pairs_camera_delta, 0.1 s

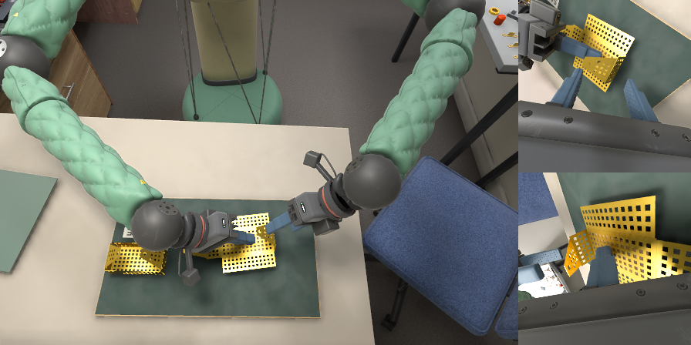R -23 143 697, 74 24 62, -66 43 62, 0. L 51 108 649, -61 45 66, 75 4 66, 60. Camera 723, 3 -48 -88

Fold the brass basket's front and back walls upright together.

R: position x=+1 y=+1 z=+3 rotation rx=+0.1 ry=-0.2 rz=+0.1 | L: position x=+23 y=+5 z=+15 rotation rx=+13.6 ry=-9.8 rz=-14.7
